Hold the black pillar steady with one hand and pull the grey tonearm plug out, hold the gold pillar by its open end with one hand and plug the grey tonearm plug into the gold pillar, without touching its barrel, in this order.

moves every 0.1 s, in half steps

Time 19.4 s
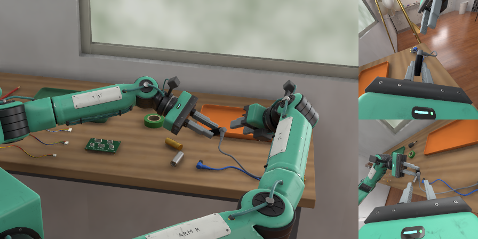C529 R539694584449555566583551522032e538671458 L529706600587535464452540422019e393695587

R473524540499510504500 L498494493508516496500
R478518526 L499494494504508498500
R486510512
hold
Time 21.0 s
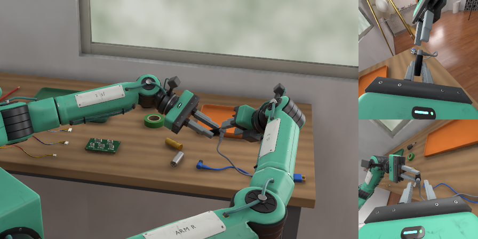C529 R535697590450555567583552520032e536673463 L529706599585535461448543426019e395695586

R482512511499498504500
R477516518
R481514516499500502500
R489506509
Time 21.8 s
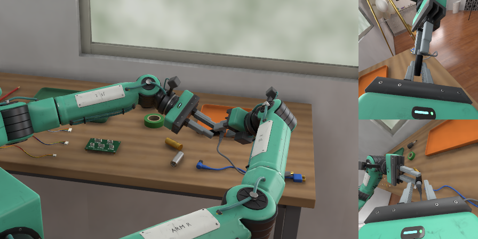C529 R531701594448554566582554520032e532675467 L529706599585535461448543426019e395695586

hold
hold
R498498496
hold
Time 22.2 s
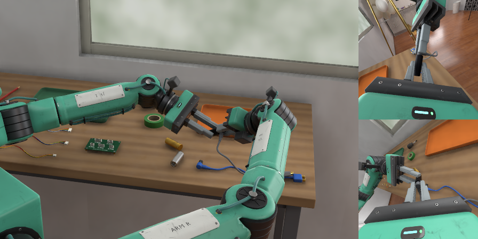C529 R531701594448554566582554520013e532675468 L529706599585535461448543426019e395695586

hold
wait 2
R499494494
R501492491
R503492490
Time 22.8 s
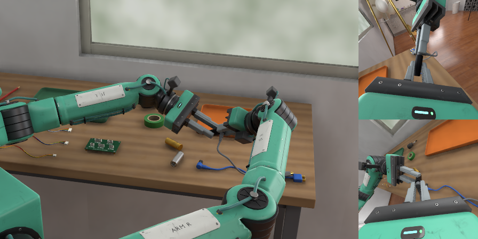C529 R531701593448554566582554519013e533675467 L529705599585534460448543426019e396695586

R504490488
R507488488504496495500
R508488486505496494500
R508488486498502503500
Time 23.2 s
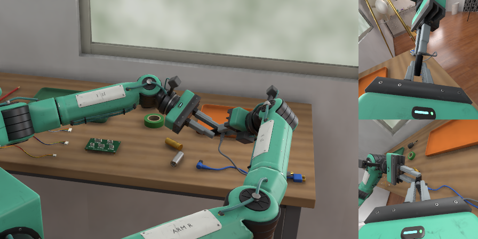C529 R531700592448554566582552521013e533675466 L530705598585534459448543426019e396695586

R509486484493508510500
R512484484499502504500
R514482481506494495500
R516480477504496495500
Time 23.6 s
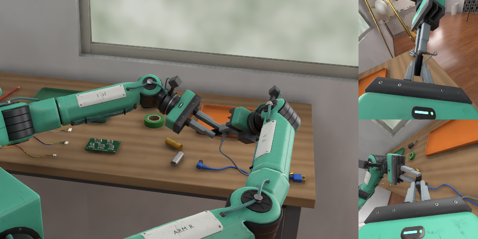C529 R533699591448554566582553521013e534675465 L530705598585533459448543426019e396695586

R518478476499502502500
R510484480
R504492488
hold
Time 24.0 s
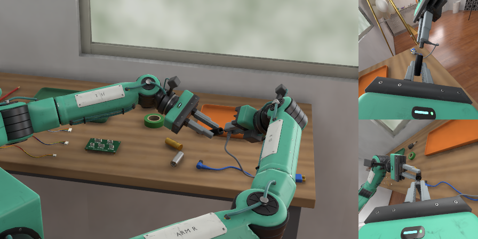C529 R535696588448554566582554520013e536673461 L529706599585535461448543426019e395695586

hold
hold
R506500495 L498498499499494502500
R513504492501502498500 L499500502496488502500
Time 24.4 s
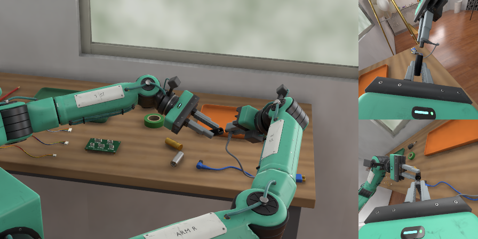C529 R537697587448554566582554520013e536673462 L529706599586535463450542424019e395695586

R519506491 L498504506489478505500
R520508490501502498500 L496508509485468507500
R513504492 L495510514481458509500
R508502493 L495512516479452509500
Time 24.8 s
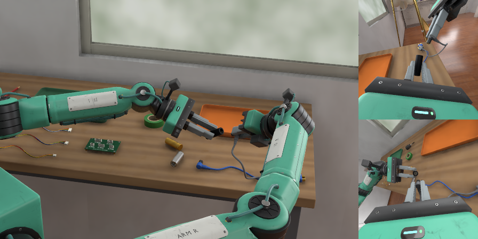C529 R540699586449554567582553519013e537674460 L529708602591536482470529409019e389693589

L496510512480456510500
L497508510483460510500
L496508512484464508500
L495508511482466507500e508446503
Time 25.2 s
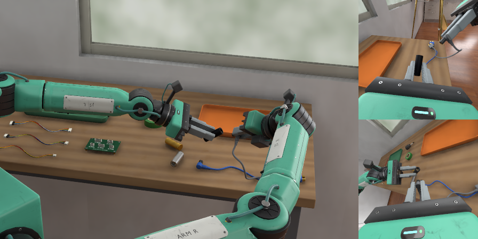C529 R541699586449554567582553519013e537675460 L528711605591541503497516401019e386678593

L494508508482466507500e508476499
L495510506481464509500
L496510512480458510500
L497512515480452510500
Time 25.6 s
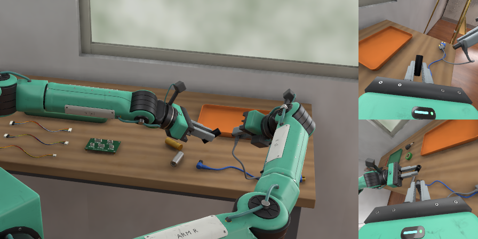C529 R540699586450554567582553519013e537674460 L528713607586548519520503402019e387678592

L495512514479448509500
L494512515477448511500
L495512514477450511500e547502483
L495514514477450511500
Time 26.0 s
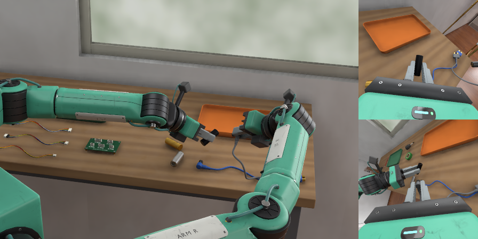C529 R540699586450554567582553519013e537674460 L527717611568560542559489420019e395681589

L495512514477450511500
L493512512477450511500
L493512512477450511500
L493512512477452511500
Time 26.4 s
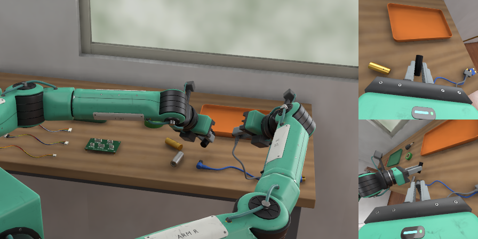C529 R541699586450554567582553519013e537674460 L526720615544573551585483450019e406681584

L493512512479452512500
L493514512480454510500
L494518508481460509500
L494524505485468507500
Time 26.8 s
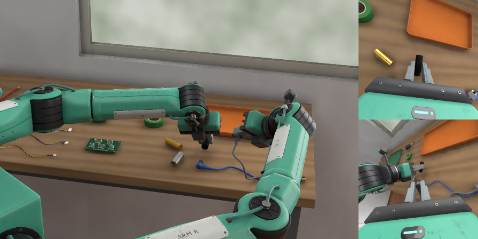C529 R541699586450554567582553519013e537674460 L525725617522584550597485482019e419680577

L495526504492480504500
L496524502496490502500
L497518500
L497510498
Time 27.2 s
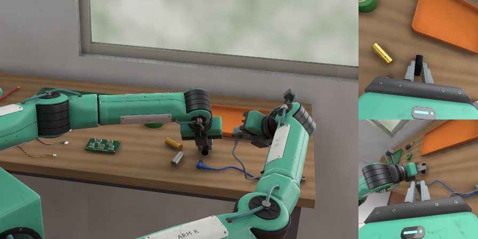C529 R541699586449554567582553519013e537674460 L524730618517586549599486490019e423681573

L497502498
L498498499500500500510
L498498499500500500509
hold
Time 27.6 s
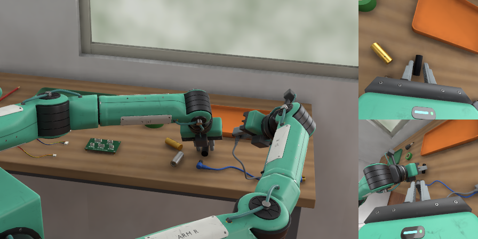C529 R541699586450554567582553519013e537674460 L524730618517586549599486490028e423681573

hold
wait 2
L498486499500500500513
L497472498
L493458500497496498500
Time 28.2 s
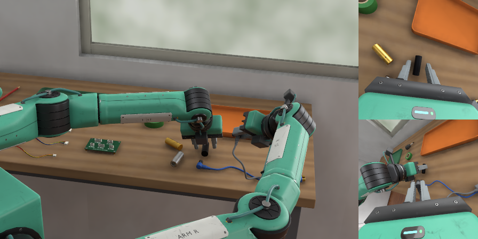C529 R541699586449554567582553519013e537674460 L525728618517586549599486490041e423680573

L486450502491490496500
L474456506482480494500
L464468508474472491500
L456484513467464488500
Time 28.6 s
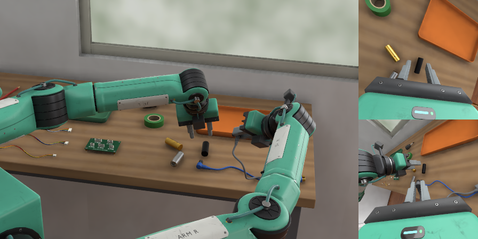C529 R541699586449554567582553519013e537674460 L520719619515590540598481506041e420676576

L451494513462460487500
L448500514461458486500
L448500514461458486500
L448500514461458486500
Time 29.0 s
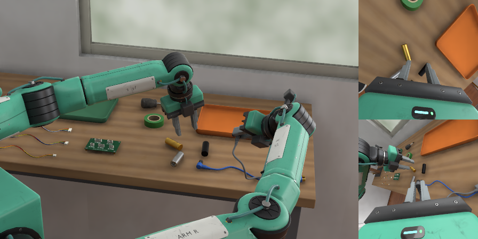C529 R541699586450554567582553519013e537675460 L509719623516597517588478541041e413678581

L451502513462460487500
L459508509468466489500
L468510506474472491500
L478514504482482494500
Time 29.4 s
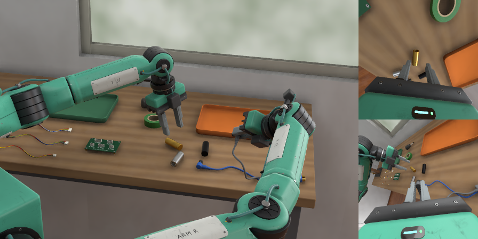C529 R540699586450554567582553519013e537674460 L500720625523597498572484568041e405682585

L489510502492492497500
L496506499498498499500
hold
hold
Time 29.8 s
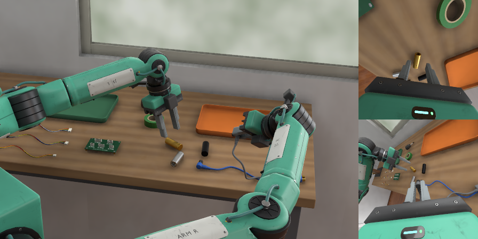C529 R540699586450554567582553519013e537674460 L499722626524597495569486571041e404684585

hold
L497502498500500500488
L497508498
L498518499
L498526499
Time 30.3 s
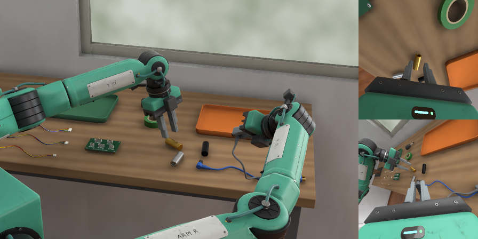C529 R540699586450554567582553519013e537674460 L499725626524597495569486571029e404685585

L498530499
L498526499
L498520499
L498512499
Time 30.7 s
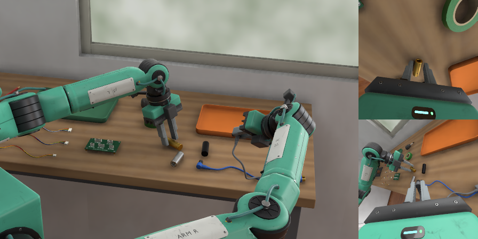C529 R541699586450554567582553519013e537674460 L499731626524597495569486571029e404688584

hold
L498500496
L498498496500500500471
hold
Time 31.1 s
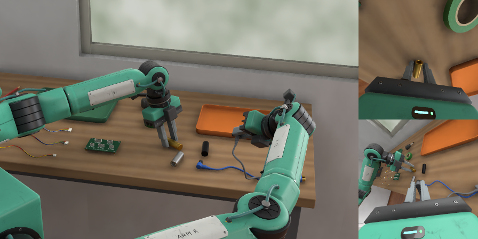C529 R540699586450554567582553519013e537674460 L499732626524597495569486571019e404688584

hold
hold
hold
hold
R498498499500502500500 L498488499
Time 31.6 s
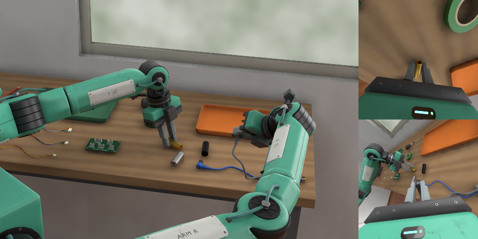C529 R541699586450554567582553519013e537674460 L499732626524597495569486571019e404688584

R498498499499506502500 L498476499
R500498497494510505500 L500462497501502498500
R498500496491514509500 L501450496504504498500
R497502498490516510500 L505450494511512498500
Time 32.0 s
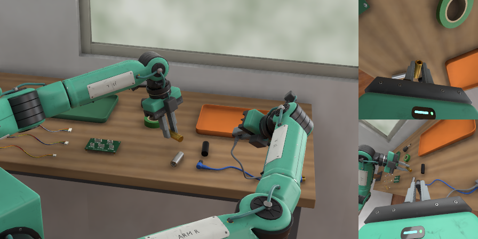C529 R541699586453555569581558509013e538674459 L500723626525597497571484569019e403685585

R498502499489518512500 L510456493518522499500
R500502500487520511500 L518468489526534499500
R501502498487520511500 L522480486531540498500
R498500499489520512500 L523486485535544496500
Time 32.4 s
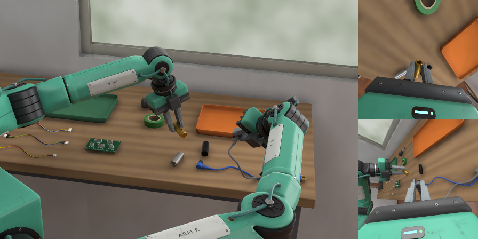C529 R541700586458558570576565492013e539672457 L504718624527596510586471543019e403682586

R498502499489520512500 L523486485535546496500
R498502499489520512500 L523486485535546496500
R500502497487520511500e499480504 L525486486535544496500
R498500499487520511500 L525488486535544496500
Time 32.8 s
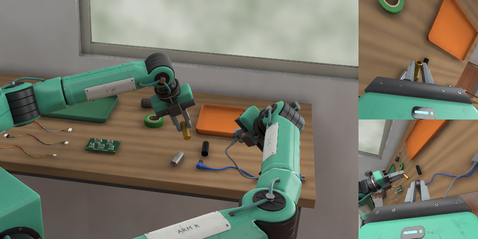C529 R541701587464561570567569474013e539669456 L510715621535590525593463503019e401682587

R498500499489520512500 L525488483535544496500
R498504499488520513500 L525490483535546496500
R498502499488520513500 L527494483535546496500
R498500499487520511500 L527494483535544496500
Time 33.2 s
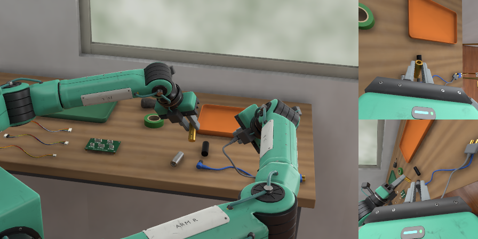C529 R541702587469565570555572458013e539665456 L516714618548581534586466462019e398682588

R498502499487520511500 L527494480535544496500
R498502499489520512500 L527494480535546496500
R498502499489520512500 L527496480535546496500
R498502499487520511500 L526496482535546496500
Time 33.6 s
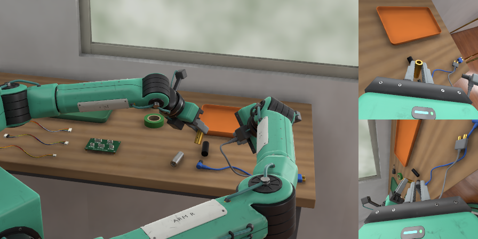C529 R541703587473568568543572446013e539661457 L522713614560572536569477431019e396683589

R498500499487520511500 L526496482535546496500
R498500499489520512500 L525496479535546496500
R500504497488520513500 L525498476535544496500
R500502497488520513500 L526502474538546495500
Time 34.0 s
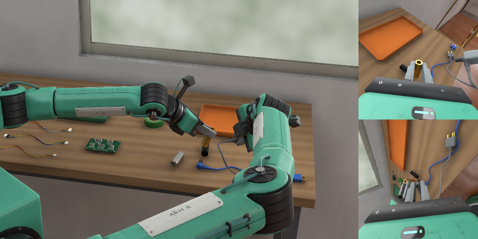C529 R541704587477573565525569432013e537658459 L528713609575559530536502407019e394684589

R498502499487520511500 L526504477538546495500
R498502499487520511500 L525506476535546496500
R498502499487520511500 L526506474535546496500
R498502499489520512500 L526506474537546497500e515486496
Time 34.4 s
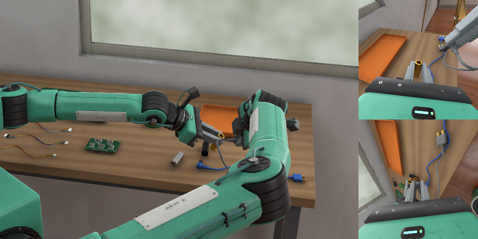C529 R541705587481577561509563423013e536655461 L535715605585550517503528404019e394685589

R497504500489518512500 L523506475537546497500
R495512506490516510500 L522510476532542496500
R493522512492512507500 L517516480527536497500
R490530520495508504500 L511524485520526497500
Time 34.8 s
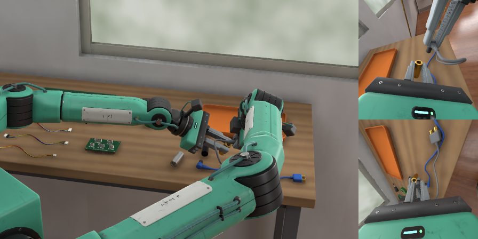C529 R541709590482580557496558418013e533655465 L539718601589546503477549416019e398684588

R492532521 L505524489511514498500
R493524517 L501522491507506500500
R496514509 L499512494
L498504496
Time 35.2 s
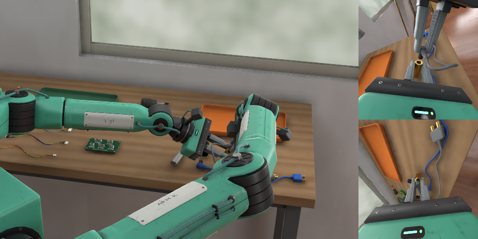C529 R540714593482580557495557418013e530658470 L540723600589546501474552419019e399687587

R497498498
hold
R500498497
hold
hold
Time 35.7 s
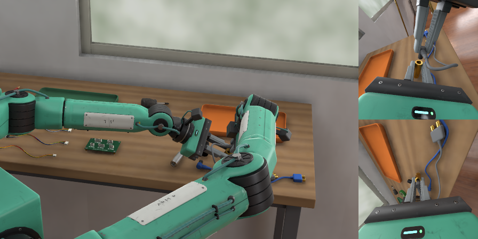C529 R540715593482580557495557418013e530659470 L540723600589546501474552419019e399688587

R497500500500500503500
R495504504
R494506505498502503500
R495506504
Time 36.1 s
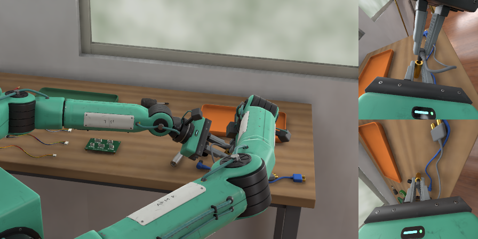C529 R539716594481580557494557418013e529660472 L540723600589546501474552419019e399688587

R496508505
R496508505
R495506504
R497504500
